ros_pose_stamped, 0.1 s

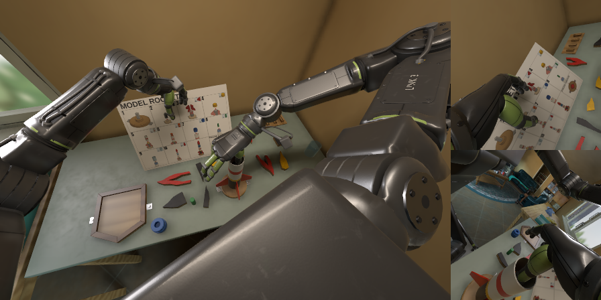R 282 -168 211, 0 28 -96, 0 96 28, 96, tips 16 -14 122, 24 106 124, 6 106 125, -10 40 66, -22 39 60. L 536 -150 275, -1 0 -100, -62 78 0, 62, tips 15 -8 125, 24 -85 126, 7 -85 126, -10 -40 66, -22 -39 60. Base. Camera 82 -42 674, 46 -31 -83, -56 -83 0
right_pose: {position: {x: 0.2820, y: -0.1681, z: 0.2107}, orientation: {x: 0.000, y: -0.990, z: -0.142, w: 0.001}}
right_gripper: {position: 0.0960}
right_thumb: {thumb_x: 0.0156, thumb_y: -0.0144, thumb_z: 0.1223}
right_index: {index_x: 0.0241, index_y: 0.1060, index_z: 0.1242}
right_middle: {middle_x: 0.0060, middle_y: 0.1057, middle_z: 0.1250}
right_ring: {ring_x: -0.0099, ring_y: 0.0403, ring_z: 0.0661}
right_little: {little_x: -0.0215, little_y: 0.0389, little_z: 0.0598}
left_pose: {position: {x: 0.5360, y: -0.1501, z: 0.2753}, orientation: {x: 0.329, y: -0.944, z: -0.002, w: 0.003}}
left_gripper: {position: 0.0619}
left_thumb: {thumb_x: 0.0151, thumb_y: -0.0082, thumb_z: 0.1247}
left_index: {index_x: 0.0241, index_y: -0.0851, index_z: 0.1257}
left_middle: {middle_x: 0.0067, middle_y: -0.0852, middle_z: 0.1257}
left_ring: {ring_x: -0.0097, ring_y: -0.0402, ring_z: 0.0658}
left_little: {little_x: -0.0216, little_y: -0.0387, little_z: 0.0596}
base: {forward: 0.0000, left: 0.0000, turn_left: 0.000}

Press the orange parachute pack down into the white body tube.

right_pose: {position: {x: 0.2815, y: -0.1679, z: 0.2106}, orientation: {x: 0.001, y: -0.989, z: -0.147, w: 0.001}}
right_thumb: {thumb_x: 0.0148, thumb_y: -0.0109, thumb_z: 0.1235}
right_index: {index_x: 0.0241, index_y: 0.1063, index_z: 0.1244}
right_middle: {middle_x: 0.0059, middle_y: 0.1059, middle_z: 0.1250}
right_ring: {ring_x: -0.0099, ring_y: 0.0403, ring_z: 0.0660}
right_little: {little_x: -0.0213, little_y: 0.0389, little_z: 0.0598}
left_pose: {position: {x: 0.5360, y: -0.1499, z: 0.2754}, orientation: {x: 0.329, y: -0.944, z: -0.002, w: 0.003}}
left_gripper: {position: 0.0622}
left_thumb: {thumb_x: 0.0151, thumb_y: -0.0083, thumb_z: 0.1247}
left_middle: {middle_x: 0.0066, middle_y: -0.0861, middle_z: 0.1257}
left_ring: {ring_x: -0.0097, ring_y: -0.0402, ring_z: 0.0656}
left_little: {little_x: -0.0210, little_y: -0.0387, little_z: 0.0591}
